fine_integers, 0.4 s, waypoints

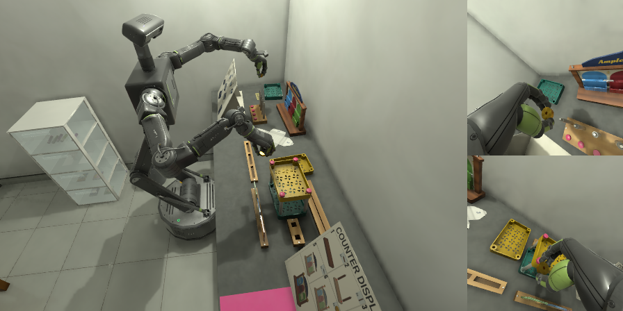R 502 -392 226, 0 0 -100, 99 -12 0, 20, tips 15 28 124, 23 63 126, 6 63 125, -11 43 56, -22 42 51. L 607 267 268, -1 -1 -100, -69 -73 1, 19, tips 16 -28 124, 24 -62 125, 7 -63 125, -10 -43 56, -22 -42 51. Base. Camera 372 -1116 925, 0 72 -69, 99 -8 -8
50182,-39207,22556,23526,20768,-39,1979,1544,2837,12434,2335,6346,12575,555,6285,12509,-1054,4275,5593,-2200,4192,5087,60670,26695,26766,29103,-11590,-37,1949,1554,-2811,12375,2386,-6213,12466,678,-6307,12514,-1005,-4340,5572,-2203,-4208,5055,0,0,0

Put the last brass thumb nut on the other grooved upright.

50753,-37882,23176,23310,21037,35,531,1676,4210,12091,2262,5551,12340,609,5753,12294,-1076,4300,5563,-2127,4111,5139,60662,26726,26840,29129,-11589,-12,503,1581,-4118,11993,2247,-5749,12313,610,-5472,12182,-1016,-4361,5558,-2149,-4168,5089,-12,-2,1
